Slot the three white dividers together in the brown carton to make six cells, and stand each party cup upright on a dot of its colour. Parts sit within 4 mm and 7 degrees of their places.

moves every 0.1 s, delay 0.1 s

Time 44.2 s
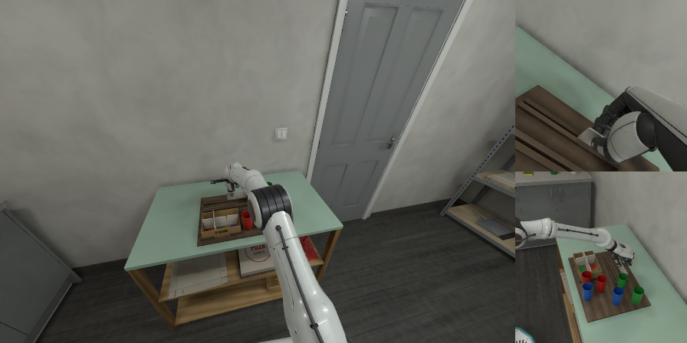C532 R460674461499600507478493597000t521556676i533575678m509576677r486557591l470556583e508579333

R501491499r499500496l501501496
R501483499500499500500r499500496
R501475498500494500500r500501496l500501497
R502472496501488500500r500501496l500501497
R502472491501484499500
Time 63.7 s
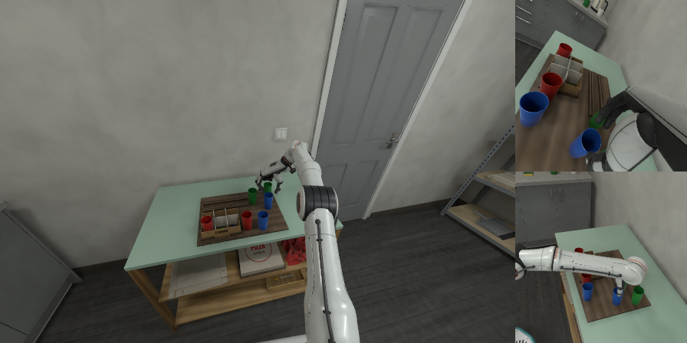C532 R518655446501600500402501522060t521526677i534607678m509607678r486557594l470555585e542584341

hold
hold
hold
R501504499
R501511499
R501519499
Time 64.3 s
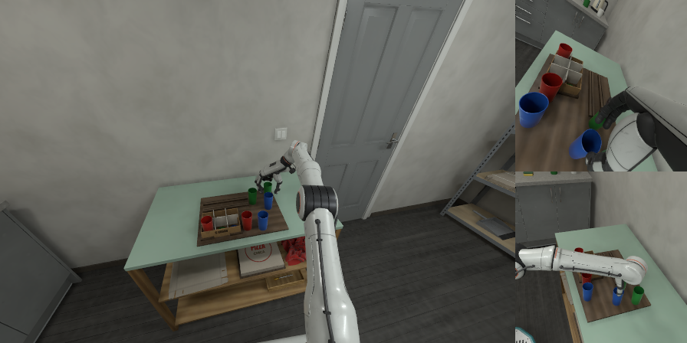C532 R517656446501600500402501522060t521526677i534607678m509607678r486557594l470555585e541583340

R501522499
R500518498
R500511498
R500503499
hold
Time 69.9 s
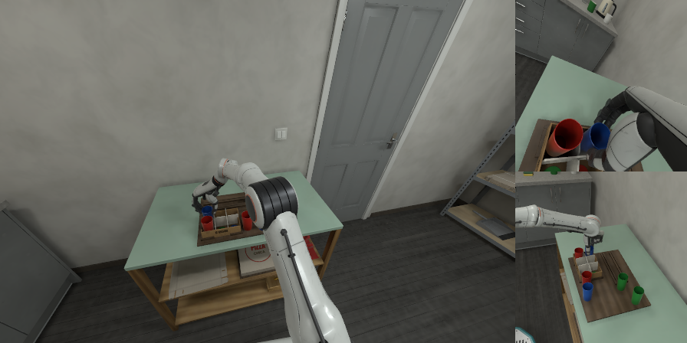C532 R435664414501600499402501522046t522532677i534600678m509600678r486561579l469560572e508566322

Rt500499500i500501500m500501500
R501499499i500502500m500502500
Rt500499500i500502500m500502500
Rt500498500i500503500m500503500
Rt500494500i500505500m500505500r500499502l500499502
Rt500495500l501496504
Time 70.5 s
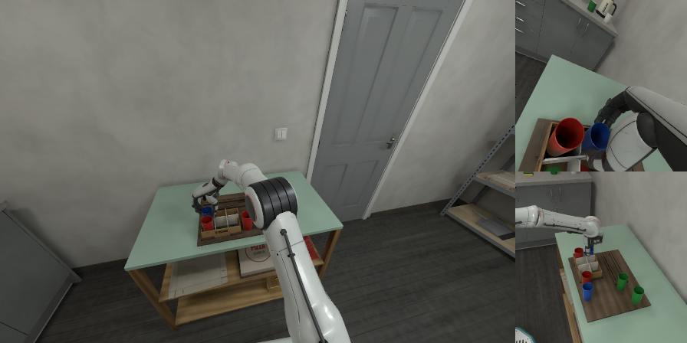C532 R435665414501600500402501522051t522530677i534602678m509602678r486561579l469560572e508566323

Ri500503500m500503500r500497509l500498506
Rr500498506l501498508
Rl501499507
Rr500498504l500500504
Rr500498504l500500502
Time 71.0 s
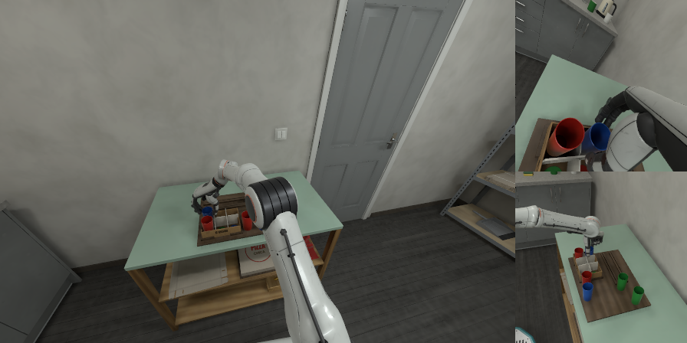C532 R435665414501600500402501522060t522525677i534607678m509607678r486558587l469556581e508566323

Rt500501500r500499504l501500502
Rr500500503
R501498499r500501502
R501492499r500501502l500499501
R502485499
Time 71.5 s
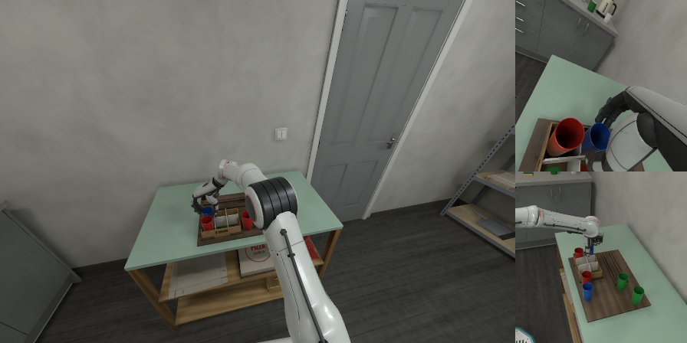C532 R435665414501600500402501522060t522526677i534607678m509607678r486556593l470556584e508566323

R503474500500502500500
R506467503500505500500
R515472510500507500500
R526484517500509500500
R536494524500511500500
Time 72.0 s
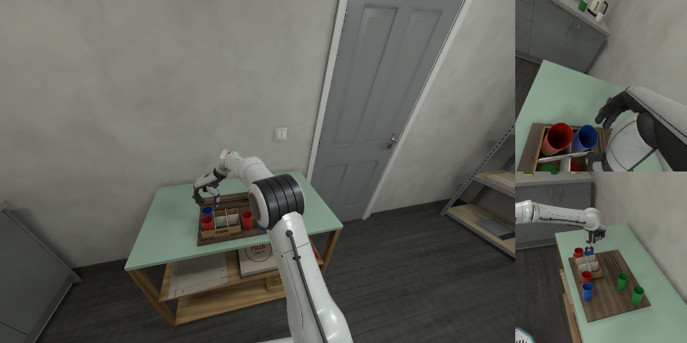C532 R439652417501600500405501530060t522526677i534607678m509607678r486557594l469555585e510562320

R539498527500512500500
R541498528500512500500
R541499528501512500500
R542499528501513500500
R541499528501513499500
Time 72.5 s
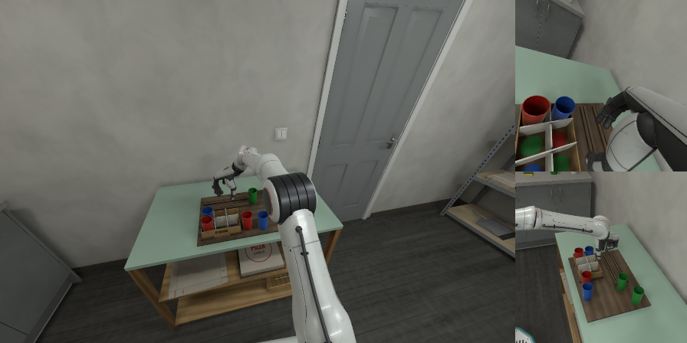C532 R458651430500600499413501548060t522526677i534607678m509607678r486557594l469555585e517562323

R542499529501513499500
R541499528500512500500
R541499528501512500500
R540499527501512499500
R537501525501512499500
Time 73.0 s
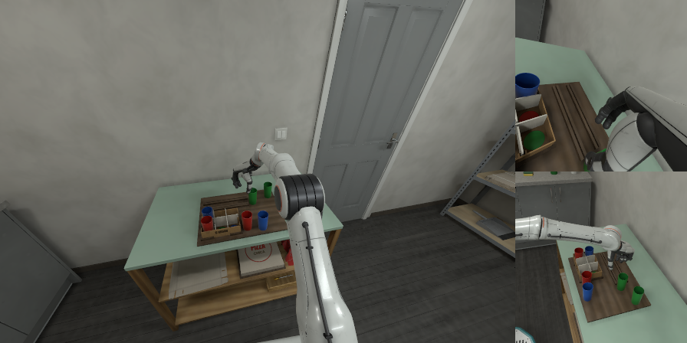C532 R482652448500600499428501570060t522526677i534607678m509607678r486557594l469555585e524566328

R532504522501511500500
R520508514501508500500
R509509506501504499500
R502507500
hold
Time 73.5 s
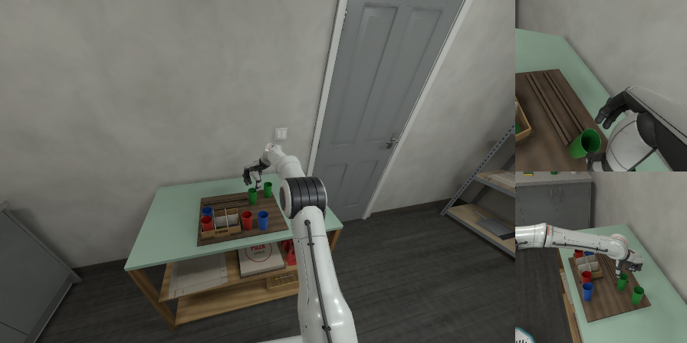C532 R494655456500600499439501579060t522526677i534607678m509607678r486557594l469555585e528571332

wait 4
R500499499
hold
R500499499
R500499499
hold
hold
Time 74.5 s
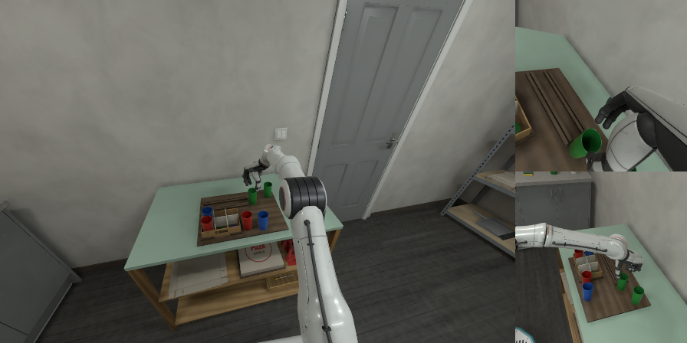C532 R493656456501600500439501579060t522526677i534607678m509607678r486557594l469555585e528570332

R501505499500501500500
R501511499
R500518499
R500521499
R501518499
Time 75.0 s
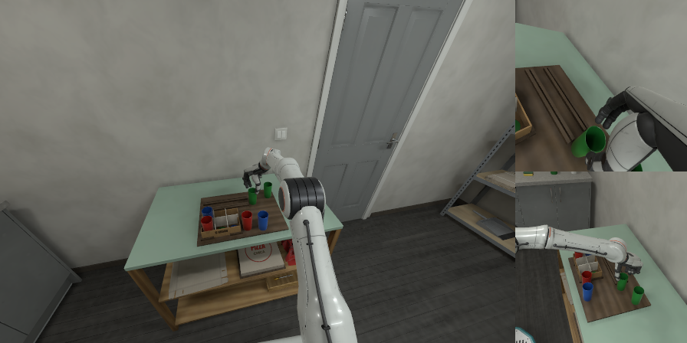C532 R493662456501600499440501580060t522526677i534607678m509607678r486557594l469555585e527571333

R501511499
R501503499
hold
hold
Rt499503500i500498500m500497500
Rt499509500i500492500m500492500
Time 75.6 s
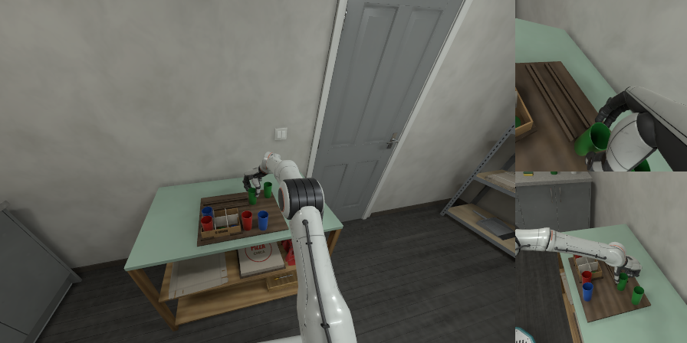C532 R493666456501600500440501580059t522526677i534607678m509607678r486557594l469555585e527573334

Rt500502500i499500500m500499500
Rt500505499i500498500m500498499r500500498l501501498
Rt500499500i500497500m500499500r499500500l501500500
Rt500499500i500496500m499500500r500500501
Ri500496500m500501500
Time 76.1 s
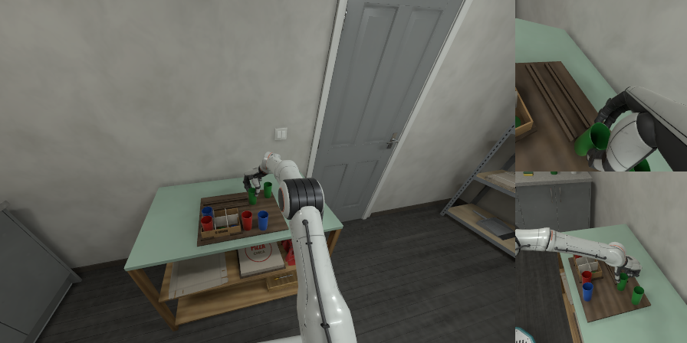C532 R493666456501600500440501580049t521531676i534601678m509602678r486557593l470556584e527573334

Rt500502500i499500500m500499500
Rt501506499i500499499m500497499r500501498l500501498
Rt501510498i500497499m500495499r500500496l501500496
Rr500500496l501501496
R500493499t500507499i500496499r500500496l501501496
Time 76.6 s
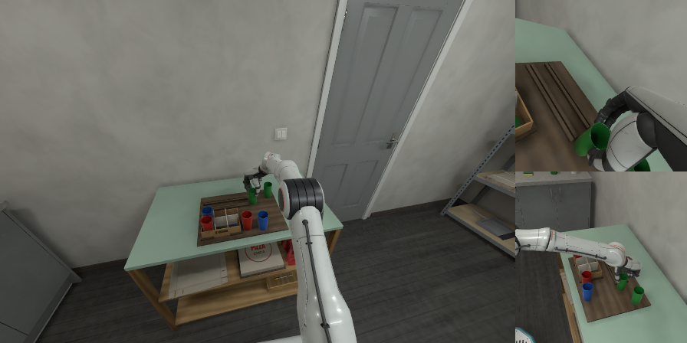C532 R493666456501600500440501580046t522533676i534600677m509601677r486557591l470556582e527573334

R500485498501501500500m500496499r500500496l501501496
R497471495501504500500r500500496
R494462489500507500500i499496500r500501496l500501497
R487461480500509500500r499501496l500500497
R479467470500510500500r499501496l500501497
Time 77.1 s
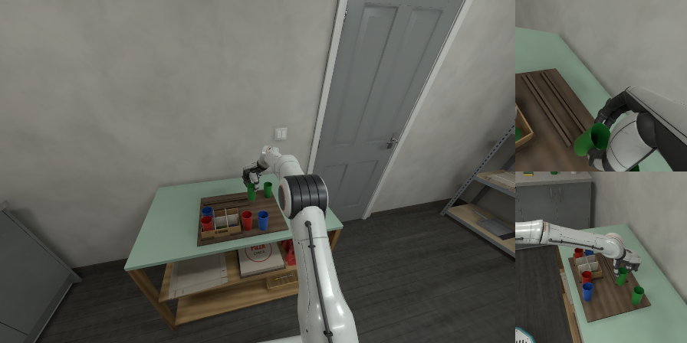C532 R491654453500600500446500584046t521533676i534600678m509601677r487557585l470557577e527567329

R474477464500509500500
R471485460500509500500r500501497l500501498
R471493459499509499500
R470497458499510499500r500502498l500501498
R470499457499510500500
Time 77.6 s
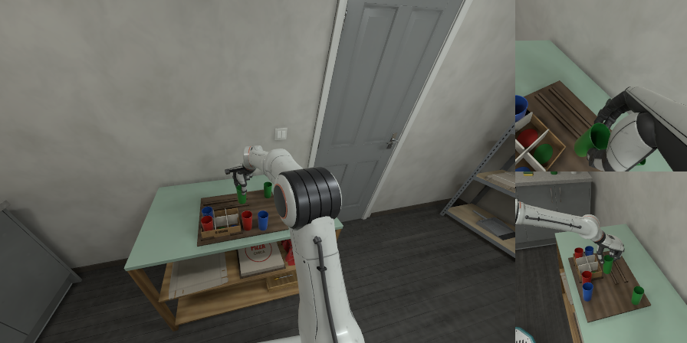C532 R477645434500600501462499592046t521533676i533600678m509601677r486558581l469558573e522551311

R471499458499509500500
R471499458499509499500r499502499
R471499458499509499500
R472499461499509500500
R475499464499508500500
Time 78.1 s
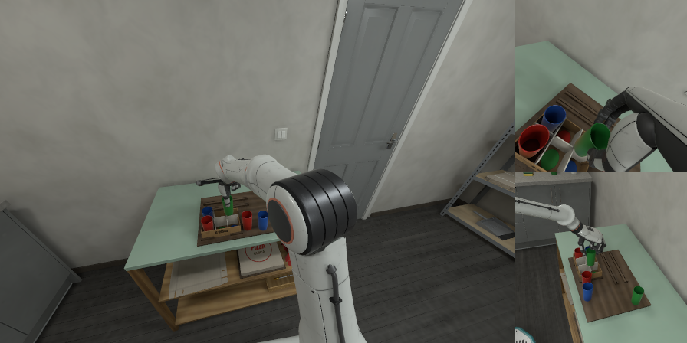C532 R461645412500600501479499598046t521533676i533600678m509601677r486561579l469559572e519544295

R482499473499506500500
R489499483499504500500
R495500491499502500500
hold
hold
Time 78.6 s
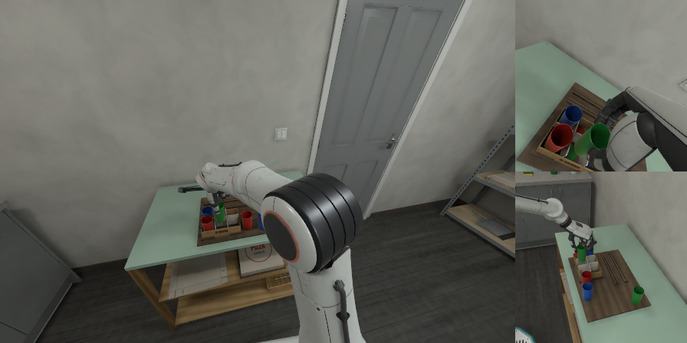C532 R453645401500600501487499599046t521533676i533600678m509601677r485561579l469559572e517542289

hold
hold
hold
R502498499
hold
hold
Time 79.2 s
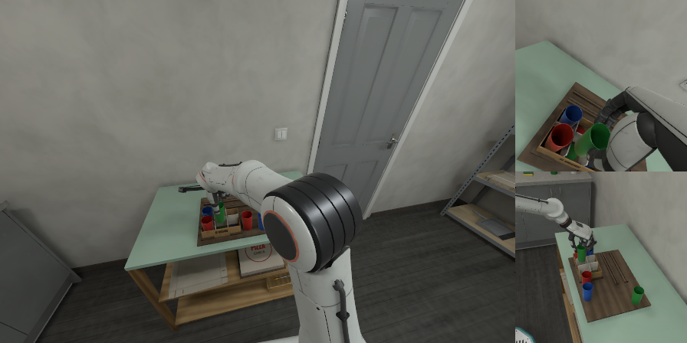C532 R453645401500600500487500599046t521533676i533600678m509601677r485561579l469559572e517542289

hold
R501505499
R501512499
R501523500500500501500
R501530500
R501534499
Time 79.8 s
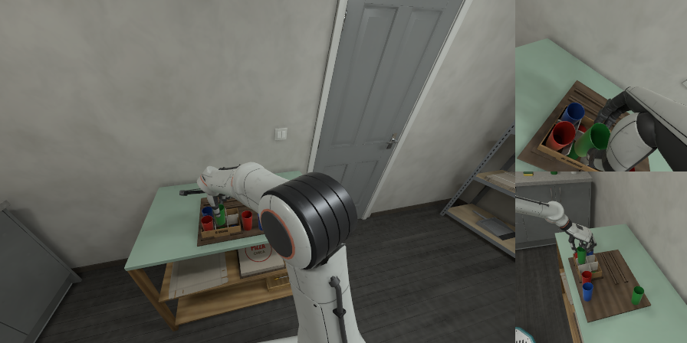C532 R453648401500600500487500599046t521533676i533600678m509601677r485561579l469559572e516543291

R501531499
R501522499
R502513499t500505499i500497499m500497499
R501504499t500502500i500499500m500499500
R501501499t500499500i500501500m500501500
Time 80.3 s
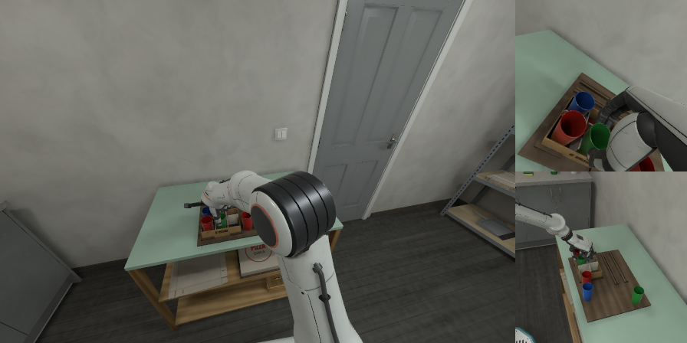C532 R453665401499600500487500599046t521533676i534600678m509601677r485561579l469559572e513546296

Rt500499500i500502500m500502500
Rt500498500i500502500m500502500
Rt500498500i500503500m500503500
Rt500496500i500505500m500504500r500499502l500499502
Rt500496500i500505500
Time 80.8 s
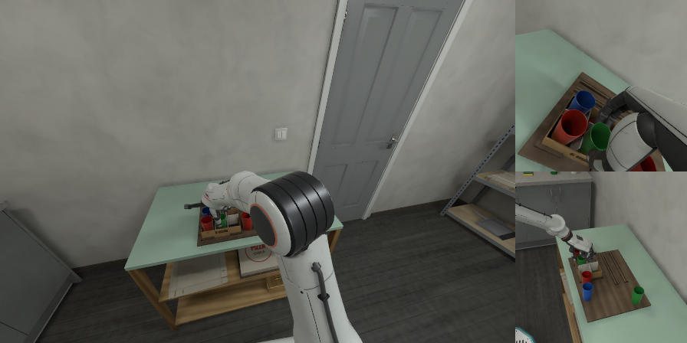C532 R453665401499600500487500599051t521530676i534602678m509603677r485561579l469559572e512546296

Rr500497508l501497507
Rr500498506l501498505
Rl501498508
Rr500500503
Rt500499500r500500503l501500505
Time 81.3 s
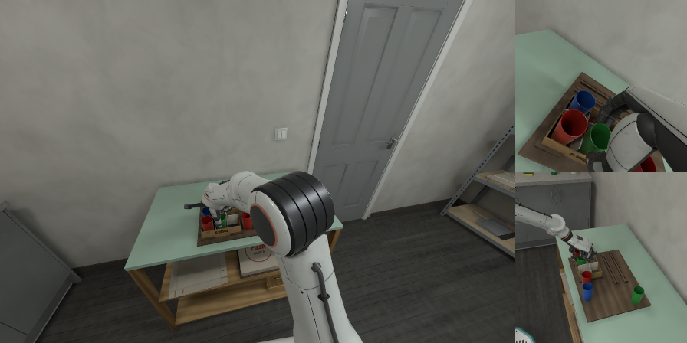C532 R453665401499600500487500599059t521527676i534607678m509607677r486558587l469556578e512546296

Rr500500503
Rr500500503l501500502
R501497499r500500503
R501491499
R502483499r500499502
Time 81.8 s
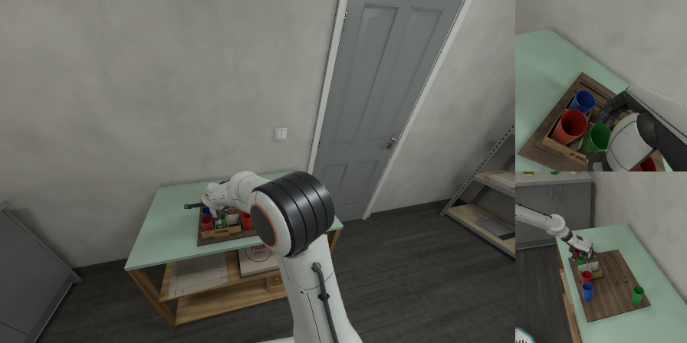C532 R453665401499600500487500599059t521526676i534607678m509607677r486558592l470555585e512546296

R506475499500504500500
R511471501500510500500
R521478503500515500500
R530490504500518500500
R535497504500519499500
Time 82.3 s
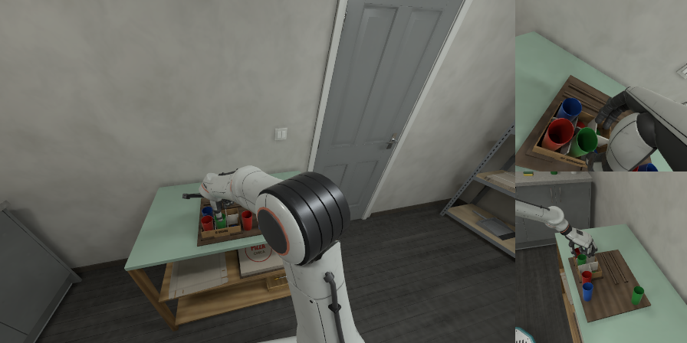C532 R458654402499600500500500600059t521526676i534607678m509607677r486557594l470555585e515543292

R537499505500519499500
R537500505500519499500
R537501505500519499500
R535501505500519499500
R532502504499517499500
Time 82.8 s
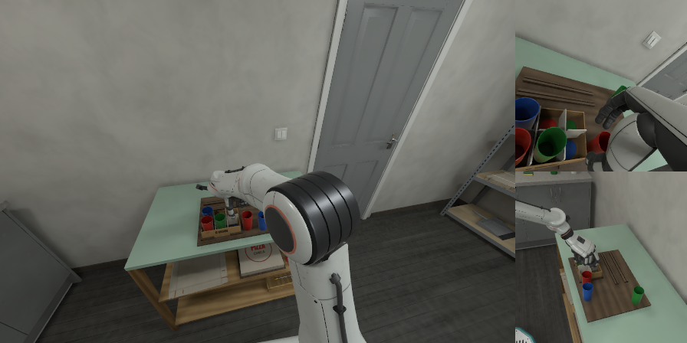C532 R476653405499600501535500594059t521526676i534607678m509607677r486557594l470555585e518543292

R524504503499513499500
R515505501500508499500
R507503500500504499500
hold
hold
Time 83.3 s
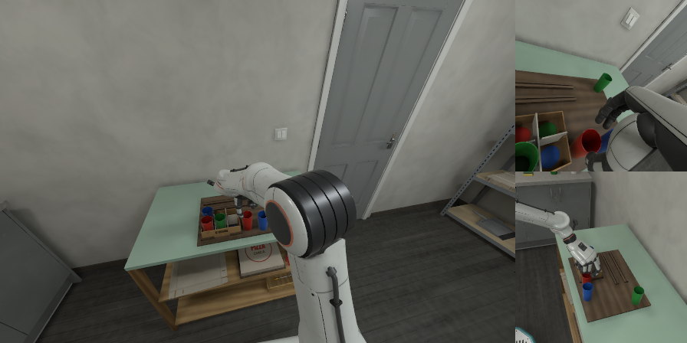C532 R487655407499600500553500585059t521526676i534607678m509607677r486557594l470555585e518544294

hold
R500504499
R500511499
R500519499
R501522499
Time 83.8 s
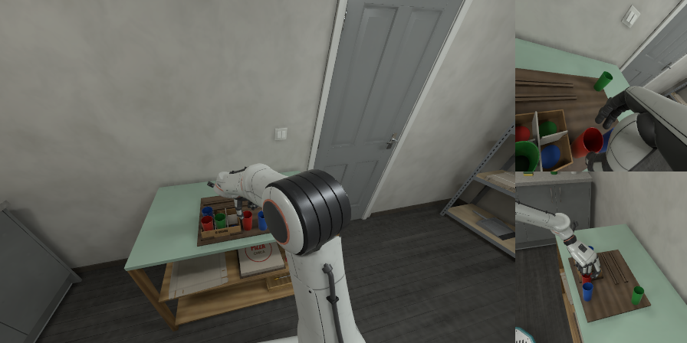C532 R487659407500600500554500584059t521526676i534607678m509607677r486557594l470555585e517544296

R501518499
R501511499501500500500
R501504499
hold
hold
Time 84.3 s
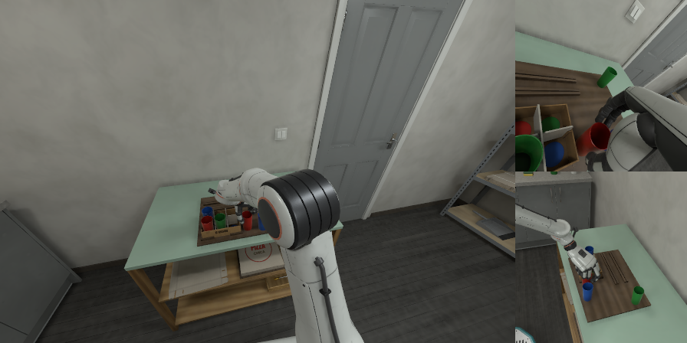C532 R487666407500600500553500584059t521526676i534607678m509607677r486557594l470555585e515546299

Rt501503500i500498500m500498500
Rt501508500i500492500m500492500
Rt501501500i500499500m500500501
Rt500505500i500498500m500499500r500500498l500500498
Rt500502500i500497500m500497500r500501500l501500500
Rr500500501l501500500
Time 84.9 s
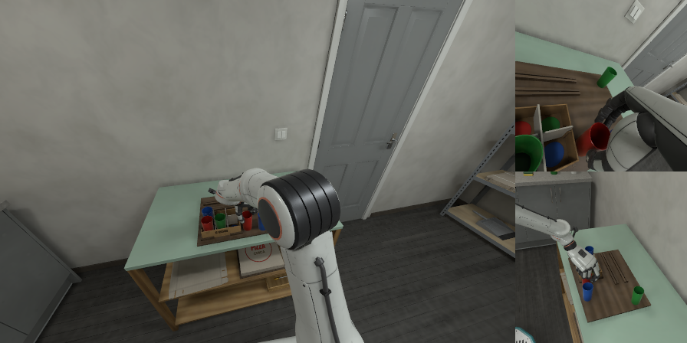C532 R487666407500600500554500584051t522531676i534603678m509604678r486557593l470555584e515546299

Rt500504500i500495500m500495500l500500501
Rt500502500i499500500m500501500
Rt500506499i500499499m500499499r500501497l500500498
Rt500509498i499498499m500497499r500500496l501501496
R501498499r500500496
R501493499i500496500m500496499r500500496l501501496
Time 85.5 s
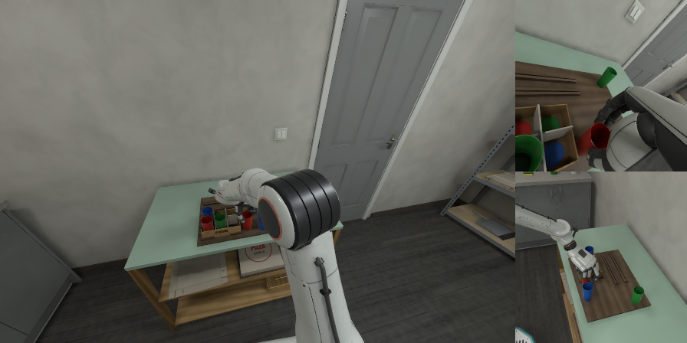C532 R487666407500600500554500584046t521533676i533601678m509601678r486557591l470556582e515546299

R501485499m500495499r500500496l501501496
R500472500r500500496
R497460500i499496499r500501496l500501497
R492454501t501508499r500501496l500501497
R487453503
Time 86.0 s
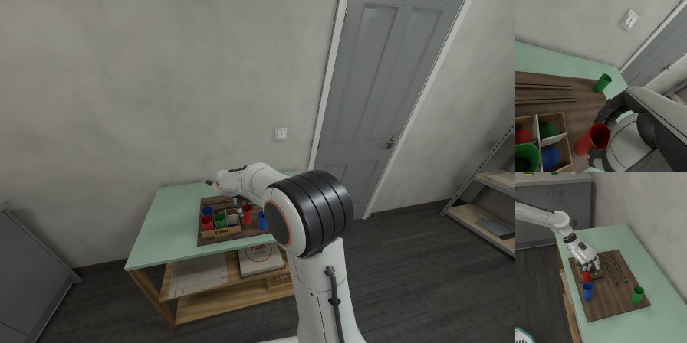C532 R486652407500600501554499584046t521533676i534600678m509600678r486558585l470558577e517544295

R479459506r499501496l500501497
R471466508
R462478510
R458489511r500502499l500501499
R454497512
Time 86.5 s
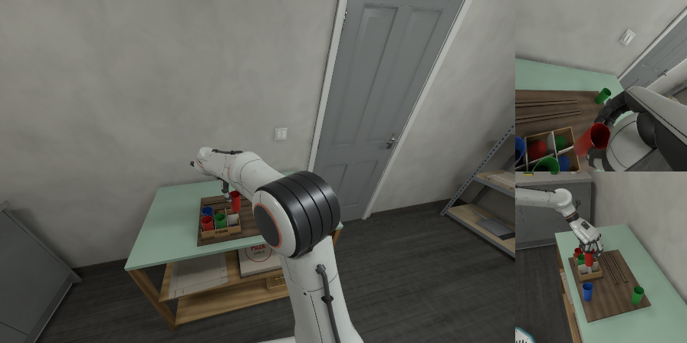C532 R470635411501600500554499584046t522533676i533600678m509600678r486558581l469559573e514545295

R455503512
R463513510r499502499
R474521507
R487521503
R496515500
